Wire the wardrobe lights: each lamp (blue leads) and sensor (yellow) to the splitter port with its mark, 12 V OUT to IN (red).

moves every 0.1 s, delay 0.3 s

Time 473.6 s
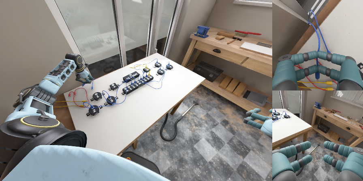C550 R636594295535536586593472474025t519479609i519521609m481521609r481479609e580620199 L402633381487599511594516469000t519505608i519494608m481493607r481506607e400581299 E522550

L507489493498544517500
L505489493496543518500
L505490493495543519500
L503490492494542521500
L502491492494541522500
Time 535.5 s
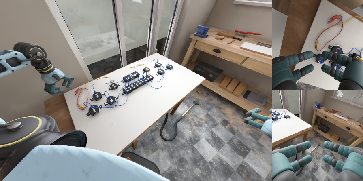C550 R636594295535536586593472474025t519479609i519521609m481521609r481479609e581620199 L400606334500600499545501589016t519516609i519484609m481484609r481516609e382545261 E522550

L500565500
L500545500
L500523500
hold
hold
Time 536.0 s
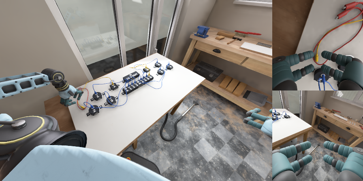C550 R636594295535536586593472474025t519479609i519521609m481521609r481479609e581620199 L400638334500600499545501589015t519515609i519485609m481484609r481515609e382549269 E522550

L499501501
hold
hold
L498501501504502507500t500499499i500502499m500502499r500498499
L498501500507503514500t500496497i500506496m500506496r500494496
L498503500510503520500t500498499i500503499m500503499r500497499e500497498
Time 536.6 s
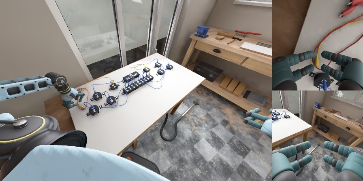C550 R636594295535536586593472474025t519479609i519521609m481521609r481479609e581620199 L400639334500600500545500589015t519515609i519485609m481484609r481515609e382549269 E522550

L499505500511501521500t500494496i500509494m500509494r500491494
L500508501512500521500t500499500i500502500m500502500r500498500
L501509502511500519500t500494497i500508495m500508495r500492495
L501512502508500513500t500500502i500500502m500500502r500500502
L500514501t500496499i500505498m500505498r500495498
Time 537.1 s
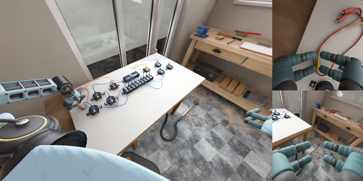C550 R636594295535536586593472474025t519479609i519521609m481521609r481479609e581620199 L399640334474595514547500588002t519510606i519492605m481492605r481508605e383548270 E522550

L500515501t500503504i500495505m500495505r500505505
L499513501t500503503m500496504
L500510501
L499508501
hold
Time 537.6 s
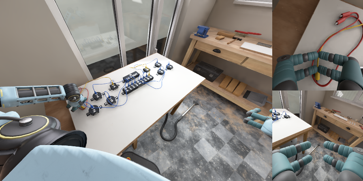C550 R635594295535536586593472474025t519479609i519521609m481521609r481479609e581620199 L399646334463591520547500588002t519510609i519491607m481491608r481509608e383550274 E522550

L499503501499502500500
L501503505499512500500
L503503509500523500500m500499501
L505502513500531500500
L506502515500534500500m500499501
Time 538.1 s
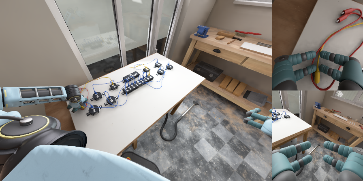C550 R635594295535536586593472474025t519479609i519521609m481521609r481479609e580620199 L399647335464591521551500586006t519512609i519489609m481490608r481511609e383551275 E522550

L507502515500534500500e499495494
L507502514501531500500e499497494
L505502512501526500500m500499502r500502502e499498495
L504502509501520499500
L502501505500512499500
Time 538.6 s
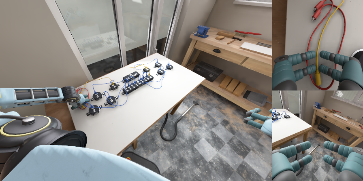C550 R635594295535536586593472474025t519479609i519521609m481521609r481479609e581620199 L402647340476591534583501556006t519512609i519489609m481489608r481510608e383548273 E522550

L500500502t500501500i500498500m500497502r500504502
L499497501m500496502
L499493501498500499500t500504500i500496500m500493502r500507502
L499488501492500498500m500496500r500504500
L499486502486500495500m500499499r500502499
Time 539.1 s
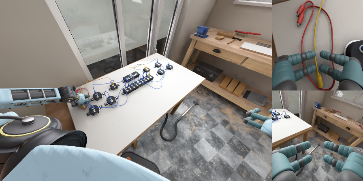C550 R635594295535536586593472474025t519479609i519521609m481521609r481479609e580620199 L404647342485591539593500536008t519512610i519488609m481487610r481513610e383547271 E522550

L499487502481500493500r500499499
L500488502478500491500r500499499
L501491501477500491500
L501493500479500491500
L502496500486500494500
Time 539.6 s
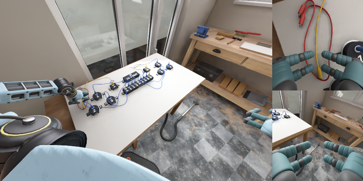C550 R635594295535536586593472474025t519479609i519521609m481521609r481479609e580620199 L403641342492598520593501536015t519516610i519485609m481484609r481516609e383546272 E522550

L501499500493500497500
hold
hold
hold
L500504497500495500500t500498499i500502499m500503499r500498499
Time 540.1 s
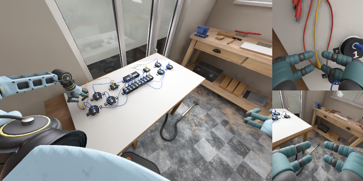C550 R635594295535536586593472474025t519479609i519521609m481521609r481479609e580620199 L404639341500600500593500536015t519516610i519485609m481484609r481516609e384549276 E522550

L500507493500489500500t500493495i500509494m500509494r500491494
L500508490500486500500t500497498i500504498m500504498r500497498
L500509491500486500500t500493496i500510494m500510494r500490494
L500513494500490500500t500500501i500501501m500501501r500499501
L500517497t500496498i500506497m500507497r500493497
L500518500t500502503i500495504m500496504r500504504
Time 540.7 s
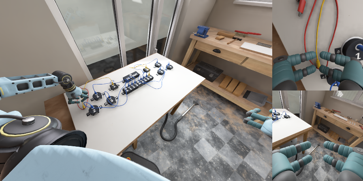C550 R636594295535536586593472474025t519479609i519521609m481521609r481479609e581620199 L404641338500600500588500547005t519511607i519490606m481490606r481511606e384548275 E522550

L499517501t500502503r500504504
L500514501i500495504
L499512500
L499510501
L499509501
